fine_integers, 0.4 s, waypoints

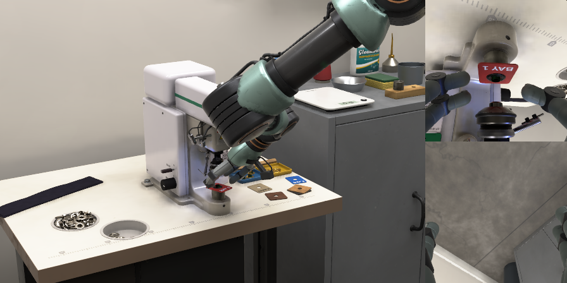R 544 -237 96, 0 0 -100, 0 100 0, 126, tips 0 -75 146, 12 74 147, -12 74 147. L 398 632 75, 22 62 -75, -93 38 4, 52, tips 0 35 133, 12 -34 135, -12 -34 135. Camera -1071 194 646, 91 28 -30, 29 -96 -2
54417,-23672,9585,9,-31397,39,12610,0,-7488,14559,1152,7361,14675,-1151,7361,14675,39771,63164,7547,-13853,20911,5668,5209,0,3496,13309,1152,-3436,13495,-1151,-3412,13514

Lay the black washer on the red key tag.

54403,-23670,9594,9,-31407,21,12610,0,-7487,14560,1151,7360,14675,-1152,7360,14675,38237,59286,8393,-13853,20906,5663,5553,0,3667,13371,1151,-3615,13555,-1151,-3591,13576
